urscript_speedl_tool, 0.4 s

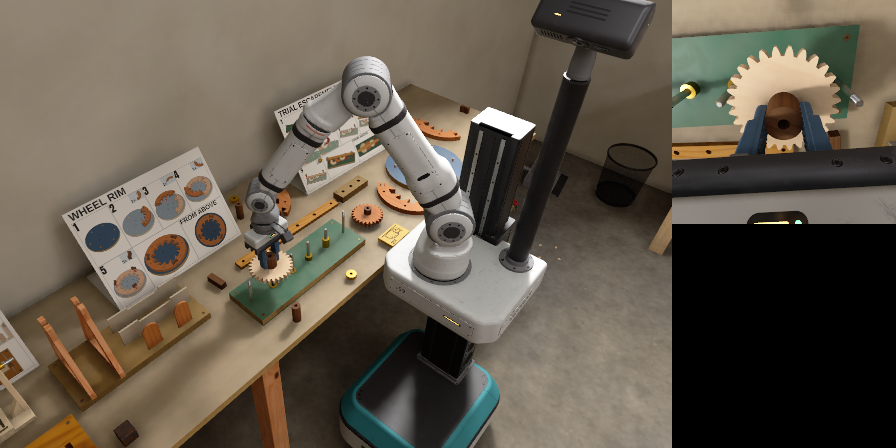R -177 1014 972, 0 100 0, -66 0 -75, 31. Base. Camera 1113, 0 67 74, 100 0 0

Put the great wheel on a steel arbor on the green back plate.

speedl(in_tool([0.000, 0.001, 0.059, 0.00, 0.00, 0.06]), a=5)
rq_move(255)
set_base([0.000, 0.000, 0.000])
